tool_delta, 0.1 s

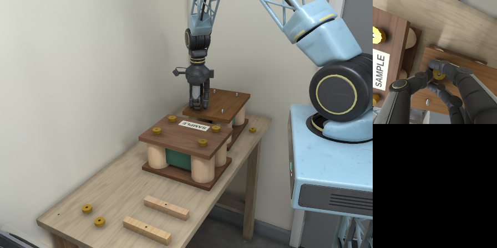R 34 579 1277, 0 100 -1, 20 1 98, 28, tips 0 -16 175, 30 -5 172, 0 35 179, -30 -8 172. Base. Camera 754, -1 47 88, 100 3 0

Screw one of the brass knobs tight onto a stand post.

R500499500500500500502t500497499i500504500m500501499r500504500 B500500500
